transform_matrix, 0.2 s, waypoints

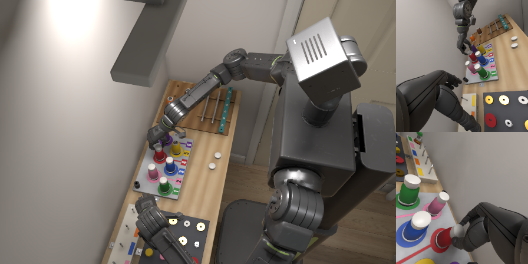R 534 -106 104, 0 0 -100, 84 54 0, 15, tips 13 20 104, 13 56 106, 6 37 53, -8 35 47, -18 35 43. L 452 189 196, 0 0 -100, -57 82 0, 81, tips 13 10 103, 18 -89 104, 3 -89 105, -11 -90 102, -24 -88 86. Base. Camera 236 504 1201, 12 -54 -83, -98 -21 0
right matrix: -0.542 0.840 -0.002 0.534 0.840 0.542 0.001 -0.106 0.002 -0.001 -1.000 0.104; gripper: 0.015; thumb: 0.013 0.020 0.104; index: 0.013 0.056 0.106; middle: 0.006 0.037 0.053; ring: -0.008 0.035 0.047; little: -0.018 0.035 0.043
left matrix: -0.819 -0.574 -0.003 0.452 -0.574 0.819 0.002 0.189 0.002 0.003 -1.000 0.196; gripper: 0.081; thumb: 0.013 0.010 0.103; index: 0.018 -0.089 0.104; middle: 0.003 -0.089 0.105; ring: -0.011 -0.090 0.102; little: -0.024 -0.088 0.086
base: 0.000 0.000 0.000

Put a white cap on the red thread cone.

right matrix: -0.545 0.839 0.000 0.534 0.839 0.545 0.000 -0.106 0.000 0.000 -1.000 0.102; gripper: 0.017; thumb: 0.013 0.018 0.104; index: 0.013 0.058 0.106
left matrix: -0.818 -0.576 0.000 0.452 -0.576 0.818 0.001 0.189 -0.001 0.001 -1.000 0.196
